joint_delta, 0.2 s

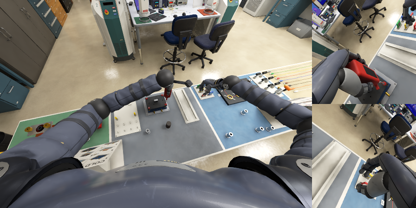R joints 46 61 -64 91 56 -42 21, 575 -337 152, 0 0 -100, 97 24 0, 25, tips 15 27 125, 24 67 126, 6 66 125, -10 40 66, -22 39 60. L joints 51 7 -66 96 20 -88 56, 523 -82 234, 0 -2 -100, -97 24 0, 36, tips 16 -20 124, 22 -72 126, 4 -71 126, -12 -69 121, -28 -67 109. Torso joints 889. Base. Head 0 59. Camera 118 0 735, 52 0 -85, -1 -100 0

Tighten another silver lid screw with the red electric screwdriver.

R501500500499501499499501t500500500m500500500r500500500l500500500 L497502498498500505498485t502468490i500516496m499507498r500505499l500500500 B500500500
